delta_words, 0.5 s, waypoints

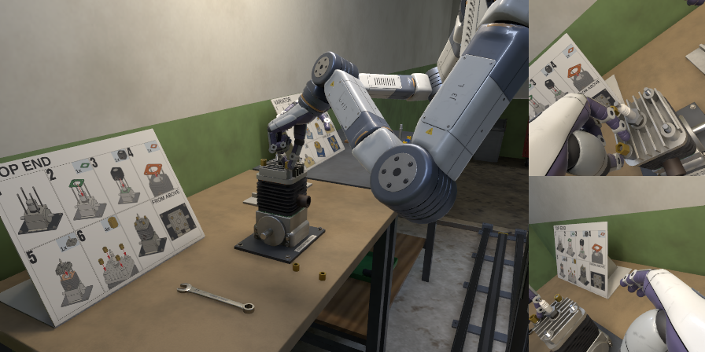R 101 217 1153, -15 57 -81, -98 0 19, 96, tips 15 -20 119, 21 114 120, 4 115 121, -13 115 118, -28 112 97. L 52 254 940, 0 100 0, 90 0 -43, 1, tips 4 -36 125, 26 -58 125, 7 -45 71, -10 -41 62, -22 -41 56. Base. Camera 469, 0 29 96, 100 0 0

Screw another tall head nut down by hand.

R right 0t501500500i500500499m500500500l500500500 L right 0 close 1t512491497i491509497m500500499r500500500l500500500 B500500500
